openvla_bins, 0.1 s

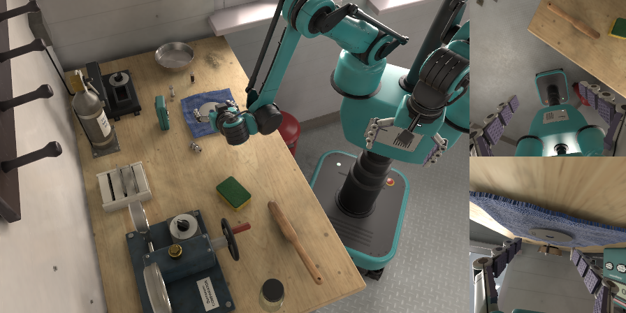R -76 -166 1341, -31 -37 88, -93 29 -21, 102. L 376 -5 904, 1 58 82, -91 -33 24, 116. Camera 1032, 0 -58 -81

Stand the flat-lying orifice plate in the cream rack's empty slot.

127 128 130 128 128 128 224 128 128 128 128 128 128 255
